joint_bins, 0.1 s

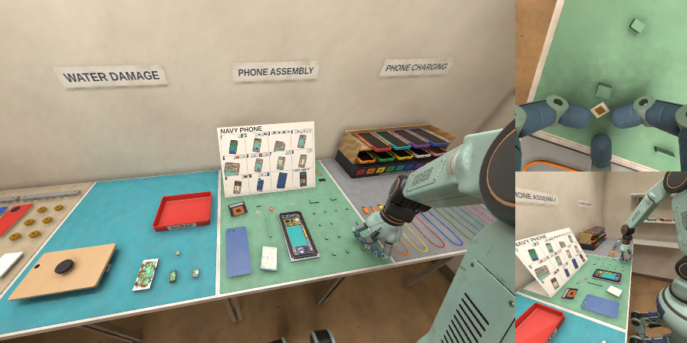R joints 37 9 123 10 41 -39, 289 -224 14, 0 1 -100, 100 -10 0, 20, tips 0 -18 132, 15 9 133, -15 9 132. Torso joints 169. Base. Camera 64 196 576, 76 -12 -64, -16 -99 0

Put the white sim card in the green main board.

128 129 128 128 127 128 35 128 128 128 128 128 128 128 128 128 128 128 128 128
